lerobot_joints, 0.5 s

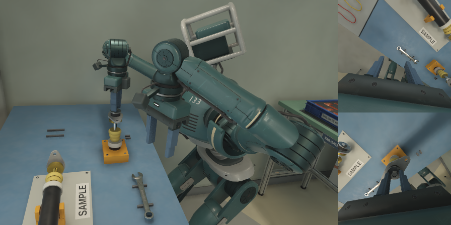R joints 115 31 -82 108 -63 102 -61, 361 -85 208, 1 0 -100, -60 -80 -1, 25. L joints 142 61 -104 102 -58 114 -117, 360 308 282, 1 -1 -100, 30 -95 1, 57. Torso joints 250. Base. Camera 589 779 603, -42 -81 -41, -90 42 10
{"right_j1.pos": 115.0, "right_j2.pos": 30.9, "right_j3.pos": -82.2, "right_j4.pos": 108.0, "right_j5.pos": -63.1, "right_j6.pos": 102.0, "right_j7.pos": -61.4, "right_grip.pos": 22, "left_j1.pos": 141.8, "left_j2.pos": 60.7, "left_j3.pos": -104.3, "left_j4.pos": 102.2, "left_j5.pos": -57.8, "left_j6.pos": 113.9, "left_j7.pos": -117.1, "left_grip.pos": 52, "t1.pos": 249.9, "forward.pos": 0.0, "left.pos": 0.0, "turn_left.pos": 0.0}

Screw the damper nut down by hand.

{"right_j1.pos": 120.8, "right_j2.pos": 30.9, "right_j3.pos": -89.1, "right_j4.pos": 107.7, "right_j5.pos": -59.8, "right_j6.pos": 97.7, "right_j7.pos": -33.2, "right_grip.pos": 13, "left_j1.pos": 141.8, "left_j2.pos": 60.7, "left_j3.pos": -104.3, "left_j4.pos": 102.2, "left_j5.pos": -57.8, "left_j6.pos": 113.9, "left_j7.pos": -117.1, "left_grip.pos": 52, "t1.pos": 250.0, "forward.pos": 0.0, "left.pos": 0.0, "turn_left.pos": 0.0}
